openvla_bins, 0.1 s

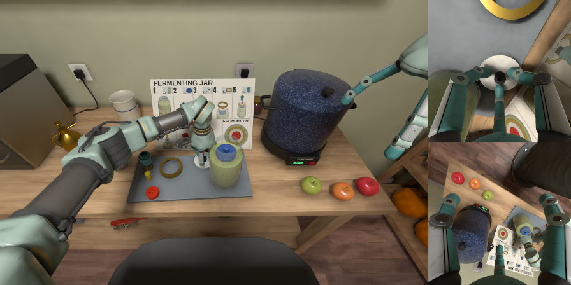R 315 -39 326, 0 69 73, -100 0 0, 142, tips 0 -82 147, 71 41 147, -71 41 147. L -42 61 741, 0 69 73, -79 -44 42, 33, tips 0 24 146, 21 -12 146, -21 -12 146. Base. Camera 618, 0 -69 -73

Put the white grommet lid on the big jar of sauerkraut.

128 128 128 128 128 128 255 128 128 128 128 128 128 128 128 128 128 128 128 128 128 128 57 128 126 128 126 129 128 129 129 128 128 128 128
